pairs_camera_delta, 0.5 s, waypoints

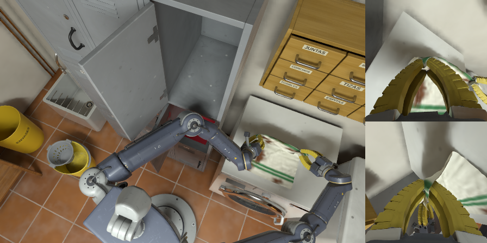R 650 166 1290, -32 -47 82, -27 88 40, 0. L 423 94 1328, 55 -41 73, 76 -12 -64, 0. Camera 2229, -1 -39 -92

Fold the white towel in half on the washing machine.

R: position x=-12 y=+54 z=+17 rotation rx=+3.4 ry=+3.9 rz=-16.1 | L: position x=-16 y=+56 z=+18 rotation rx=-0.5 ry=+2.7 rz=+13.5 grip=+1
